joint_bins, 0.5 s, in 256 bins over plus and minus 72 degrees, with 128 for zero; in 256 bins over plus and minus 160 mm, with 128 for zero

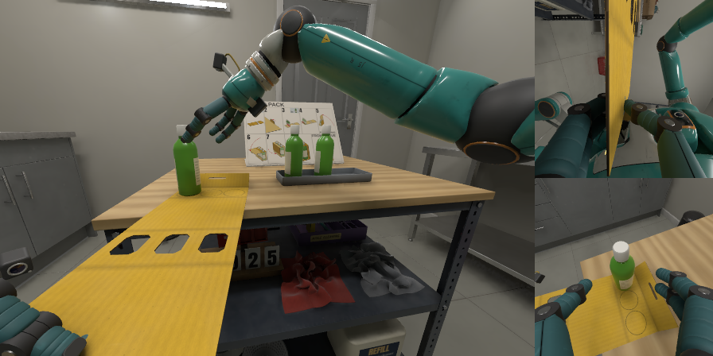R joints 91 32 -36 95 -108 72 -98, 565 110 912, 20 72 -66, 97 -26 1, 88, tips 0 -53 145, 12 52 146, -12 52 147. L joints 23 86 -40 129 -10 39 -130, 269 129 780, -3 -99 -14, -1 -14 99, 0, tips 0 7 145, 12 -7 146, -12 -7 146. Torso joints 352. Base. Head -2 15. Camera 184 -3 921, 97 -3 -26, -4 -100 0

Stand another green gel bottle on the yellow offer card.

126 149 147 147 145 142 135 178 128 128 128 128 128 128 128 128 128 128 128 128 128 128 128 128 0 128 128 128 128 128 128 128 128 128 128 128 128 128 128 128
